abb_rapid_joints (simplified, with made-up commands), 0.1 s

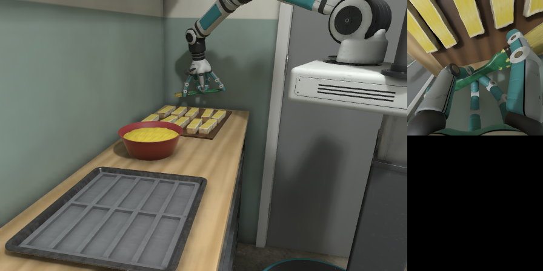R joints 20 63 59 -14 58 45, 702 -284 927, -6 -19 -98, 55 -83 13, 18, tips 0 -17 147, 89 -29 145, 10 13 146, -11 14 147, -96 -31 142. Torso joints 764. Base. Camera -24 902 1205, 49 -80 -34, -85 -52 2
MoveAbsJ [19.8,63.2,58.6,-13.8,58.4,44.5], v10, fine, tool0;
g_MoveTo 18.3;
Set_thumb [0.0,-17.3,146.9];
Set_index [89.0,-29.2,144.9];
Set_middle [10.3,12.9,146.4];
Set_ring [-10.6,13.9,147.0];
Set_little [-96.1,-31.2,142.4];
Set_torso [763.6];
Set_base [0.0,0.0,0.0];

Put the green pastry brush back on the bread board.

MoveAbsJ [22.5,61.6,62.1,-7.5,56.1,46.3], v300, fine, tool0;
g_MoveTo 3.3;
Set_thumb [-1.0,12.7,125.9];
Set_index [89.8,-29.6,145.0];
Set_middle [9.4,-7.1,136.5];
Set_ring [-7.7,-10.0,133.2];
Set_little [-95.8,-31.2,142.5];
Set_base [-0.1,0.1,0.0];
